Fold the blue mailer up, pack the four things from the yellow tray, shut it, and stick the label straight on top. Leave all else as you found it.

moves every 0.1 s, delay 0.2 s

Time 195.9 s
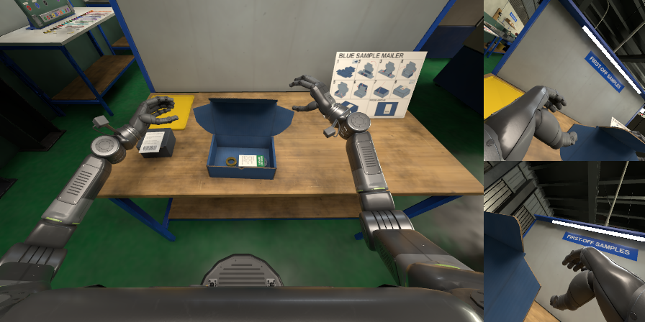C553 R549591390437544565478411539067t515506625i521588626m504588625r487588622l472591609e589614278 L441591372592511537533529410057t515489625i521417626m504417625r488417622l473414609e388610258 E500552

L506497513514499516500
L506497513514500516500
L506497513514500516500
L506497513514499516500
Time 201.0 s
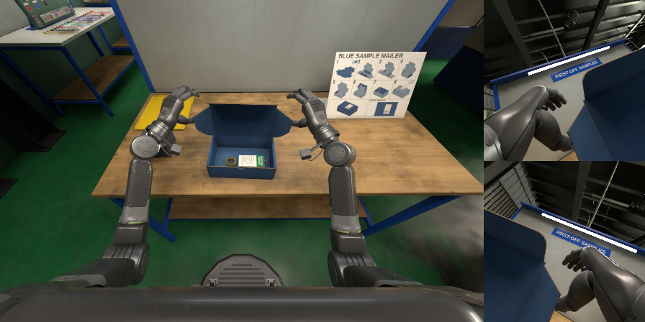C553 R542592373460544580491411544069t510504624i521588626m504588625r487588622l472591609e569632258 L460592377548544576487589457069t509496624i521412626m504412625r488411622l473410609e425629263 E500552

R488501497499481506500 L513501496499518494500
R493501500499481505500t505501500 L508501499499519495500
R496501501499481505500 L507500499499520495500t504499500
R495500500500481504500 L507500499500520496500
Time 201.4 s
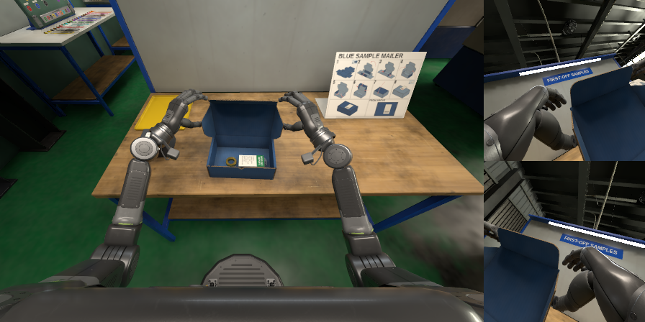C553 R535592368445541573491410543067t515505624i521588626m504588625r487588622l472591609e580630257 L466592372562541567487590458068t515495624i521412626m504412625r488411622l473410609e419628263 E500552

R493499499500480503500 L506499499500520497500
R492499499500480502500 L506499500500520498500
R492499499500480501500t502500501 L507499499500520500500
R492499499501480499500t502501501 L508499498501519501500
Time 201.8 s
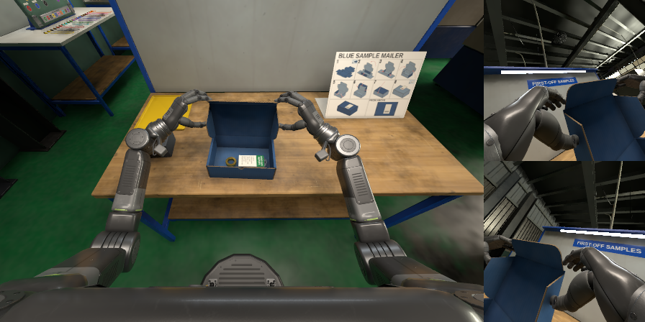C553 R532592367425539553482410540067t516505624i521588626m504588625r487588622l472591609e585625262 L470593371581538545479590462068t516495624i521412626m504412625r488411622l473410609e418625269 E500552

R492499497502481498500 L508499496502518502500t502497500
R492501493504484496500 L507501492504516504500
R493504487507488494500t501501500 L506504487507512506500
R493508480511493491500t500501500r500499500l500498501 L505508479512507508500t501496501
